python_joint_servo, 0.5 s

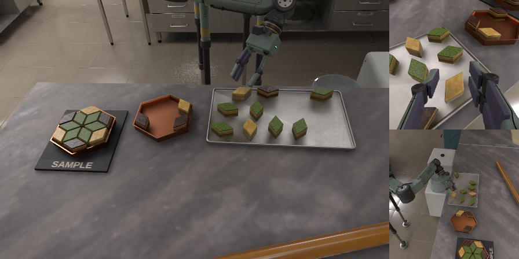R joints 60 108 -85 124 -121 105 109, 742 -121 940, 51 -61 -61, -77 -64 0, 47. Torso joints 580. Camera 1503 -343 1541, -69 5 -72, 15 99 -7
arm.servo_j([1.050, 1.888, -1.475, 2.158, -2.105, 1.829, 1.911])
arm.gripper.move(0.047)
torso.move(0.580)

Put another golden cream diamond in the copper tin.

arm.servo_j([1.046, 1.869, -1.511, 2.172, -2.134, 1.821, 1.935])
